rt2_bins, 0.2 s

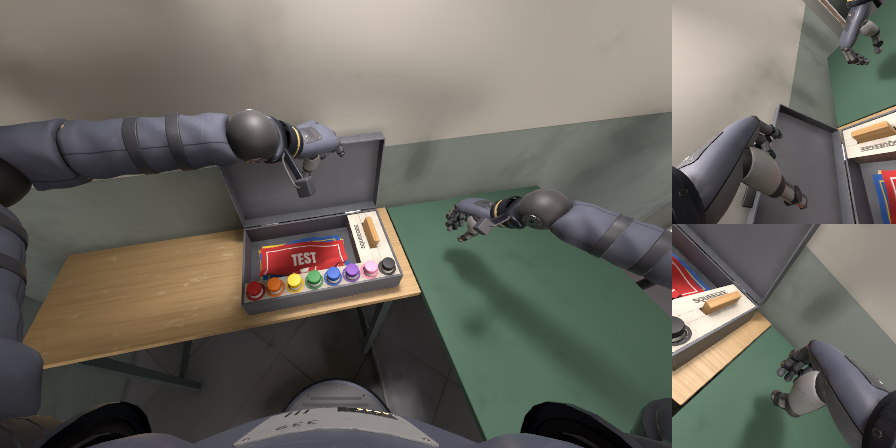R 511 -318 148, 0 0 -100, 93 36 0, 20, tips 15 29 124, 21 65 125, 4 64 125, -13 65 121, -28 66 109. L 577 27 314, 42 -2 -91, -55 79 -27, 64, tips 15 8 124, 15 -99 126, 6 -43 74, -10 -40 66, -22 -39 60. Base. Head 0 52. Camera 125 0 676, 62 0 -79, 0 -100 0

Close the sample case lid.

0 128 128 128 128 128 128 200 128 128 128 128 128 128 128 128 128 128 128 128 128 128 128 137 136 135 146 115 113 85 128 128 128 128 128 128 128 128 128 128 128 128 128 128 128 128 128 128 128 128
